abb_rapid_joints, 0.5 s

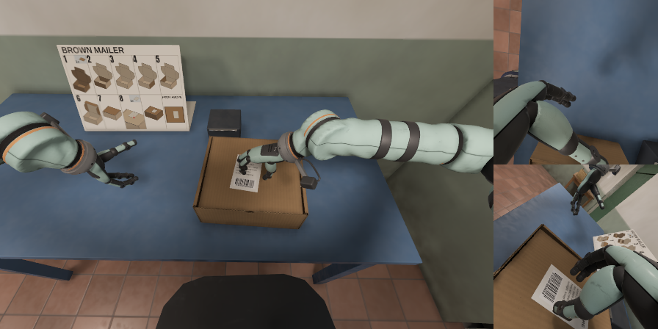R joints 68 57 -69 122 83 -47 20, 401 -32 163, 5 14 -99, 29 95 15, 42, tips 13 12 105, 18 67 105, 3 67 105. L joints 90 96 -100 132 -114 51 10, 429 273 188, 70 -50 -50, 41 -29 87, 81, tips 12 10 103, 18 -89 104, 3 -90 105. Torso joints 275. Base. Head -2 49. Camera 118 -1 593, 59 -2 -81, -3 -100 0
T_ROB_R: MoveAbsJ [67.5,57.0,-69.0,121.8,82.9,-47.1,20.0], vmax, fine, tool0;
T_ROB_R: g_MoveTo 42.1;
T_ROB_R: Set_thumb [13.2,12.2,104.7];
T_ROB_R: Set_index [18.0,66.8,104.9];
T_ROB_R: Set_middle [3.4,67.0,105.4];
T_ROB_L: MoveAbsJ [89.8,95.6,-100.0,131.9,-113.9,51.0,9.9], vmax, fine, tool0;
T_ROB_L: g_MoveTo 80.6;
T_ROB_L: Set_thumb [12.4,9.8,103.4];
T_ROB_L: Set_index [18.0,-89.1,104.2];
T_ROB_L: Set_middle [3.5,-89.8,105.5];
Set_torso [275.0];
Set_base [0.0,0.0,0.0];
Set_head [-1.7,48.8];

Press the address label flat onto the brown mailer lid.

T_ROB_R: MoveAbsJ [63.7,67.9,-65.4,126.0,84.0,-41.7,17.5], vmax, fine, tool0;
T_ROB_R: g_MoveTo 71.1;
T_ROB_R: Set_thumb [13.1,-4.7,104.7];
T_ROB_R: Set_index [18.0,82.9,105.2];
T_ROB_R: Set_middle [3.4,83.8,105.4];
T_ROB_L: MoveAbsJ [89.8,95.6,-100.0,132.0,-114.0,51.0,10.0], vmax, fine, tool0;
T_ROB_L: Set_thumb [12.5,10.2,103.6];
T_ROB_L: Set_index [18.0,-89.1,104.4];
T_ROB_L: Set_middle [3.5,-90.0,105.5];
Set_head [-1.6,48.6];
